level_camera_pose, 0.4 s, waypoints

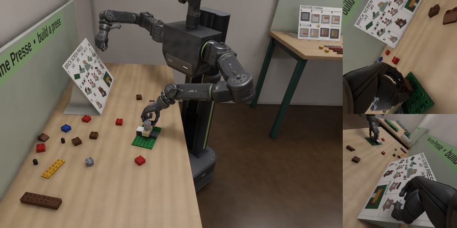R -362 535 1423, 0 100 1, -19 1 -98, 7, tips 15 26 91, 15 54 92, 5 37 63, -9 34 55, -18 33 50. L -48 691 941, -5 98 -19, 97 0 -23, 25, tips 12 -20 104, 21 -57 105, 6 -58 105, -8 -35 48, -18 -35 43. Base. Camera 737, 4 56 83, 100 -8 0
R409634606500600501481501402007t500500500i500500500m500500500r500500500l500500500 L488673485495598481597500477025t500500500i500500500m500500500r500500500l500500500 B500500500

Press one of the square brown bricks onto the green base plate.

Rt500499500 L489675485495598482597500475011t504466485i497518493m499517493l501501501
